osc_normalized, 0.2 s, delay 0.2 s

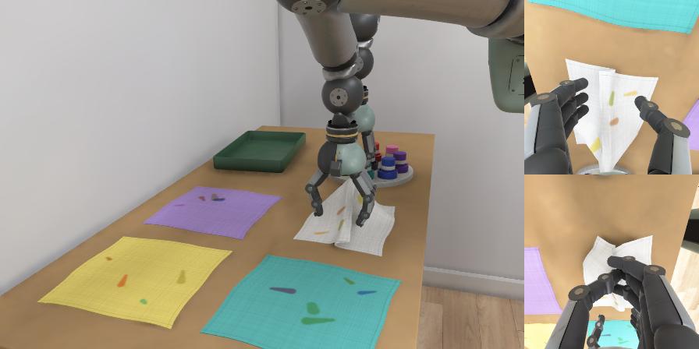R 390 40 104, 0 0 -100, -99 -11 0, 0, tips 0 6 141, 23 4 141, 0 13 151, -23 4 141. L 367 205 65, 0 0 -100, 99 10 0, 69, tips 0 44 145, 23 -42 147, 0 -43 147, -23 -43 147. Base. Camera 120 1037 443, 42 -84 -33, -90 -44 -4

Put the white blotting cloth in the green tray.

[0.000, 0.000, 0.000, 0.000, 0.000, 0.000, 1.00, 0.000, 0.000, 0.000, 0.000, 0.000, 0.000, 0.000, 0.000, 0.000, 0.000, 0.000, 0.000, 0.002, 0.005, -0.053, 0.000, 0.000, 0.000, -0.11, 0.000, 0.000, 0.000, 0.000, 0.000, 0.000, 0.000, 0.000, 0.000, 0.000, 0.000, 0.000, 0.000, 0.000, 0.000]
